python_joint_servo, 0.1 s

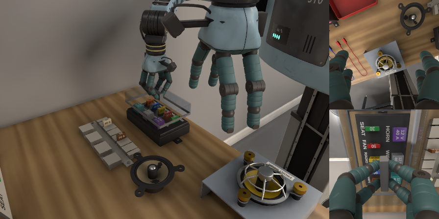R joints 101 61 -114 123 86 -75 37, 397 -222 974, 1 0 -100, 91 40 1, 6, tips 19 -11 130, 19 11 131, -19 12 131, -19 -11 131. L joints 112 53 -91 121 -70 97 -20, 377 165 1156, 0 0 -100, 0 -100 0, 112, tips 19 66 131, 19 -66 131, -19 -66 131, -19 66 131. Torso joints 770. Base. Camera 536 451 1328, -21 -83 -52, -97 24 1
right.servo_j([1.761, 1.068, -1.993, 2.140, 1.501, -1.301, 0.647])
right.gripper.move(0.006)
right.move_thumb(0.019, -0.011, 0.130)
right.move_index(0.019, 0.011, 0.131)
right.move_middle(-0.019, 0.012, 0.131)
right.move_ring(-0.019, -0.011, 0.131)
left.servo_j([1.957, 0.922, -1.586, 2.117, -1.218, 1.698, -0.355])
left.gripper.move(0.112)
left.move_thumb(0.019, 0.066, 0.131)
left.move_index(0.019, -0.066, 0.131)
left.move_middle(-0.019, -0.066, 0.131)
left.move_ring(-0.019, 0.066, 0.131)
torso.move(0.770)
base.move(0.000, 0.000, 0.000)

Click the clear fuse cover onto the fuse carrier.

right.servo_j([1.720, 1.057, -2.011, 2.127, 1.454, -1.258, 0.658])
right.gripper.move(0.000)
right.move_thumb(0.018, 0.021, 0.107)
right.move_index(0.019, -0.036, 0.084)
right.move_middle(-0.019, -0.035, 0.084)
right.move_ring(-0.019, 0.035, 0.086)
